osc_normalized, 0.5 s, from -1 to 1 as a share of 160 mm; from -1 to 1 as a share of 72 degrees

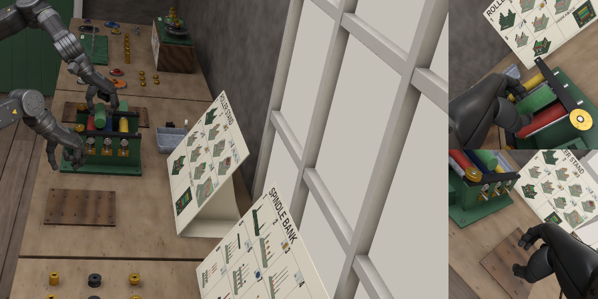R 495 -279 112, 0 0 -100, 96 29 1, 36, tips 15 21 124, 24 72 125, 6 73 125, -10 40 66, -21 39 59. L 584 -11 152, 0 0 -100, -100 1 0, 28, tips 15 -25 124, 24 -67 125, 6 -68 125, -10 -43 56, -22 -42 51. Base. Camera 559 -1701 918, 22 87 -45, 97 -17 15

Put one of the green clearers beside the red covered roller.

[0.000, 0.000, 0.000, 0.000, 0.000, 0.000, 0.26, 0.000, 0.000, 0.000, 0.000, 0.000, 0.000, 0.000, 0.000, 0.000, 0.000, 0.000, 0.000, 0.000, 0.000, 0.000, 0.003, 0.010, -0.016, 0.003, -0.001, 0.000, 0.73, -0.001, 0.013, 0.009, 0.000, 0.000, 0.000, 0.001, -0.006, 0.006, 0.000, 0.000, 0.000, 0.000, 0.000, 0.000, 0.000, 0.000, 0.000]
